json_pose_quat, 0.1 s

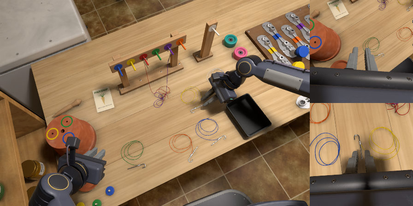R 582 -61 37, 0 58 -82, 100 -1 0, 15. L 479 363 205, 48 -32 -82, -56 -83 0, 15. Camera 276 212 879, 40 -9 -91, -33 -94 -6
{"right": {"position": [0.582, -0.061, 0.037], "rotation": [0.214, -0.678, -0.670, -0.214], "gripper": 0.015}, "left": {"position": [0.479, 0.363, 0.205], "rotation": [0.088, 0.911, -0.282, 0.289], "gripper": 0.015}}

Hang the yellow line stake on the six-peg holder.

{"right": {"position": [0.582, -0.052, 0.021], "rotation": [0.213, -0.678, -0.670, -0.214]}, "left": {"position": [0.479, 0.362, 0.205]}}
